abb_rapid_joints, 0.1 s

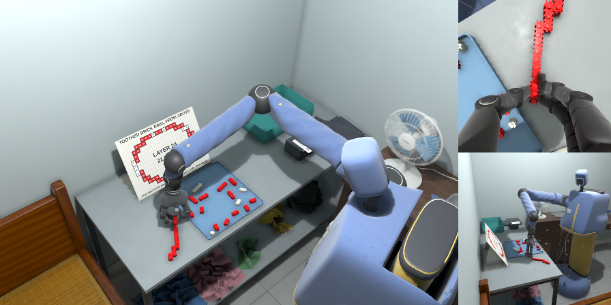R joints 102 8 -110 90 -70 12 126, 769 121 828, 1 3 -100, 69 73 3, 15, tips 0 -19 177, 15 18 179, -15 18 179. Torso joints 596. Base. Camera -61 921 2320, 41 -59 -69, -80 -60 3
MoveAbsJ [102.5,7.8,-110.0,90.1,-70.2,11.7,125.9], vmax, fine, tool0;
g_MoveTo 14.9;
Set_thumb [0.0,-19.2,177.5];
Set_index [15.2,18.3,178.6];
Set_middle [-15.2,18.1,178.6];
Set_torso [595.7];
Set_base [0.0,0.0,0.0];

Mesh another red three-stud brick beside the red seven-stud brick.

MoveAbsJ [102.1,7.5,-110.3,89.3,-70.2,12.0,125.4], vmax, fine, tool0;
g_MoveTo 0.0;
Set_thumb [0.0,-14.9,176.2];
Set_index [15.2,14.7,177.6];
Set_middle [-15.2,14.6,177.7];
